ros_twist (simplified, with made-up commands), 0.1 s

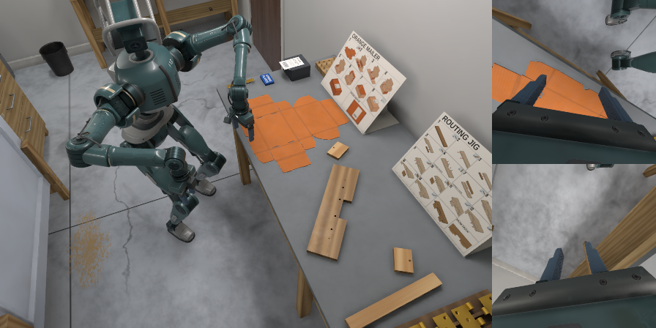R 471 -350 148, 0 0 -100, -15 99 0, 41. L 457 55 110, 0 -1 -100, -94 35 0, 98. Base. Camera 1105 -831 1176, -39 52 -76, 86 51 -8

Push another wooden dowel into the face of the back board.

right_twist: {linear: {x: 0.000, y: 0.000, z: 0.000}, angular: {x: 0.00, y: 0.00, z: 0.00}}
right_gripper: {position: 0.041}
left_twist: {linear: {x: 0.000, y: 0.000, z: 0.000}, angular: {x: 0.00, y: 0.00, z: 0.00}}
left_gripper: {position: 0.098}
cmd_vel: {linear: {x: -0.136, y: 0.178}, angular: {z: -0.17}}
